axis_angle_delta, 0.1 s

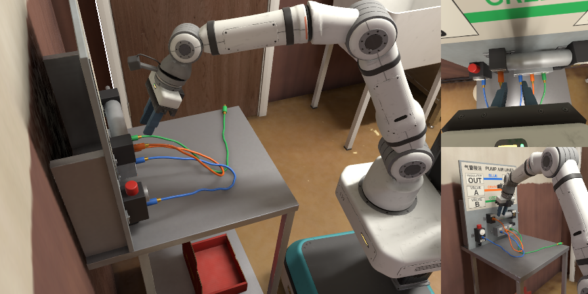R 718 -92 207, 47 6 -88, 14 -99 1, 30. Camera 696 663 840, -15 -71 -69, -98 19 1

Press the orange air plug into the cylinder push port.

position: -0.5 2.7 2.1; rotation: 0.64 0.76 -0.12 0.2
